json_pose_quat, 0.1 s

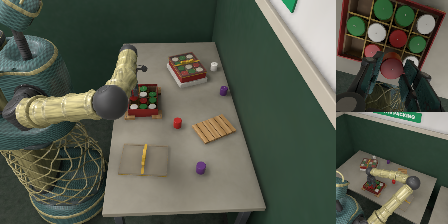R 502 74 122, 1 0 -100, 7 -100 0, 40. Base. Camera 698 -1057 1098, -1 71 -71, 100 2 1
{"arm": {"position": [0.502, 0.074, 0.122], "rotation": [0.001, 0.999, 0.033, 0.006], "gripper": 0.040}, "base": [0.000, 0.000, 0.000]}

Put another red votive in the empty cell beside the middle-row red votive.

{"arm": {"position": [0.501, 0.075, 0.111], "gripper": 0.030}}
